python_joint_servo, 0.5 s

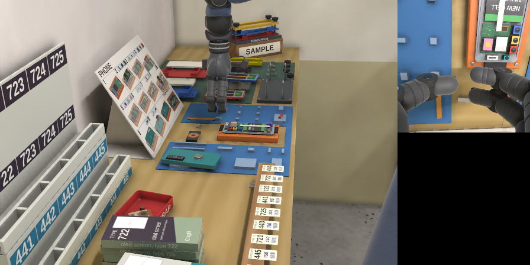R joints 113 35 -124 83 -72 25 12, 877 -315 53, -5 6 -100, -54 84 8, 13, tips 0 -18 158, 15 17 160, -15 17 160. Torso joints 550. Camera -144 774 657, 65 -64 -41, -71 -70 -4
arm.servo_j([1.967, 0.618, -2.157, 1.444, -1.255, 0.431, 0.214])
arm.gripper.move(0.013)
arm.move_thumb(0.000, -0.018, 0.158)
arm.move_index(0.015, 0.017, 0.160)
arm.move_middle(-0.015, 0.017, 0.160)
torso.move(0.550)

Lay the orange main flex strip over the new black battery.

arm.servo_j([1.903, 0.500, -2.199, 1.226, -1.221, 0.442, 0.120])
arm.move_thumb(0.000, -0.019, 0.158)
arm.move_middle(-0.015, 0.018, 0.160)
